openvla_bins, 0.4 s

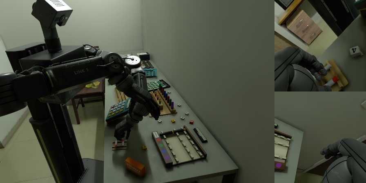R 22 76 622, 6 89 45, 96 6 -26, 81, tips 13 -10 103, 18 89 104, 3 90 105, -11 90 102, -24 88 86. L -67 229 870, 7 89 45, 100 -8 1, 17, tips 13 -24 105, 20 -55 105, 5 -54 105, -8 -34 56, -18 -33 50. Base. Camera 640, -7 -89 -45

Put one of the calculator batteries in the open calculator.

128 128 128 128 128 128 255 128 128 128 128 128 128 128 128 128 128 128 128 128 128 128 124 145 134 128 130 129 56 128 128 128 128 128 128 128 128 128 128 128 128 128 128 128 128 128 128
